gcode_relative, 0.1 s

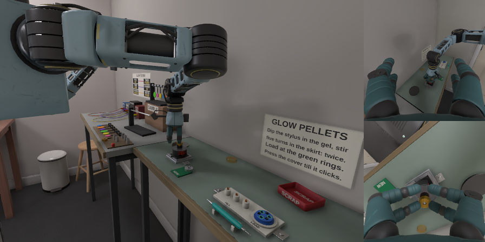R 453 -164 61, 0 0 -100, 75 66 0, 9, tips 19 -13 109, 19 13 109, -19 15 110, -19 -14 110. L 442 93 381, 25 -96 -12, -97 -25 -4, 112, tips 19 66 131, 19 -66 131, -19 -66 131, -19 66 131. Base. Camera -57 -646 316, 73 64 -22, 66 -75 2

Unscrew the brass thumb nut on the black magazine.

T1 G91 G1 X0.0 Y-0.7 Z-0.9 A-0.2 B-0.2 C0.3 S9.3
